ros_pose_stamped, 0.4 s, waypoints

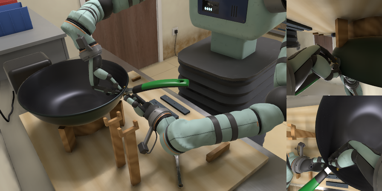R 508 -31 1017, -41 78 -46, 44 -27 -86, 0, tips 11 35 104, 17 40 105, 3 39 104. L 496 -19 1004, 35 -77 54, 63 61 47, 1, tips 15 -29 90, 16 -49 92, 6 -37 62. Base. Camera 831 484 1397, -52 -65 -56, -75 66 -7
right_pose: {position: {x: 0.5081, y: -0.0306, z: 1.0166}, orientation: {x: -0.796, y: -0.313, z: 0.057, w: 0.515}}
right_gripper: {position: 0.0000}
right_thumb: {thumb_x: 0.0112, thumb_y: 0.0346, thumb_z: 0.1044}
right_index: {index_x: 0.0175, index_y: 0.0400, index_z: 0.1047}
right_middle: {middle_x: 0.0031, middle_y: 0.0391, middle_z: 0.1041}
left_pose: {position: {x: 0.4961, y: -0.0185, z: 1.0039}, orientation: {x: 0.368, y: 0.310, z: -0.240, w: 0.843}}
left_gripper: {position: 0.0012}
left_thumb: {thumb_x: 0.0150, thumb_y: -0.0290, thumb_z: 0.0903}
left_index: {index_x: 0.0155, index_y: -0.0490, index_z: 0.0921}
left_middle: {middle_x: 0.0055, middle_y: -0.0366, middle_z: 0.0618}
base: {forward: 0.0000, left: 0.0000, turn_left: 0.000}

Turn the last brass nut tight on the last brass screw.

right_pose: {position: {x: 0.5071, y: -0.0287, z: 1.0151}, orientation: {x: -0.796, y: -0.314, z: 0.058, w: 0.515}}
right_gripper: {position: 0.0001}
right_thumb: {thumb_x: 0.0133, thumb_y: 0.0413, thumb_z: 0.1025}
right_index: {index_x: 0.0169, index_y: 0.0367, index_z: 0.1034}
right_middle: {middle_x: 0.0032, middle_y: 0.0387, middle_z: 0.1039}
left_pose: {position: {x: 0.4957, y: -0.0180, z: 1.0029}, orientation: {x: 0.383, y: 0.284, z: -0.206, w: 0.854}}
left_gripper: {position: 0.0001}
left_thumb: {thumb_x: 0.0146, thumb_y: -0.0291, thumb_z: 0.0900}
left_index: {index_x: 0.0157, index_y: -0.0429, index_z: 0.0920}
left_middle: {middle_x: 0.0055, middle_y: -0.0367, middle_z: 0.0618}
